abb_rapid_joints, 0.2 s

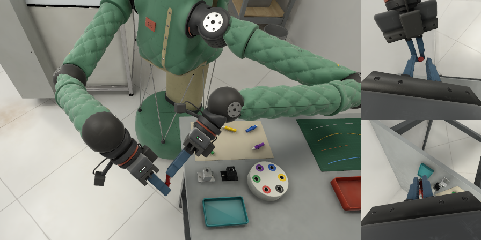R joints 75 -14 -56 70 -100 78 88, 726 486 145, -14 69 -71, -29 -72 -63, 10. L joints 47 91 -34 129 -112 52 -30, 684 481 176, 80 -15 -58, -59 -30 -75, 27. Torso joints 455. Camera 923 632 725, -54 -32 -78, -58 81 7
T_ROB_R: MoveAbsJ [74.5,-14.0,-56.2,70.1,-99.8,77.7,88.4], vmax, fine, tool0;
T_ROB_R: g_MoveTo 10.3;
T_ROB_L: MoveAbsJ [46.9,90.7,-34.4,128.6,-111.8,51.9,-30.1], vmax, fine, tool0;
T_ROB_L: g_MoveTo 27.0;
Set_torso [454.7];

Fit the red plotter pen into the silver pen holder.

T_ROB_R: MoveAbsJ [74.5,-13.8,-56.1,70.4,-99.8,77.7,88.6], vmax, fine, tool0;
T_ROB_R: g_MoveTo 0.0;
T_ROB_L: MoveAbsJ [46.6,89.4,-34.6,128.0,-113.1,52.4,-30.1], vmax, fine, tool0;
